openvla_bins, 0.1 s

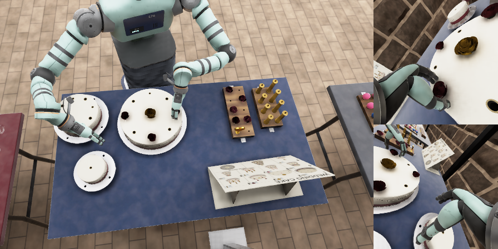R -384 45 966, 2 30 95, 85 50 -18, 81, tips 13 -10 103, 18 89 104, 3 90 105. L -52 -64 1123, -5 39 92, 14 -91 40, 53, tips 13 -6 105, 18 -72 105, 3 -72 105. Base. Camera 1117, 5 -39 -92

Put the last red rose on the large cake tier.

128 128 128 128 128 128 255 128 128 128 128 128 128 128 128 128 133 124 119 128 130 131 169 128 128 128 128 128 128 128 128 128 128 128 128
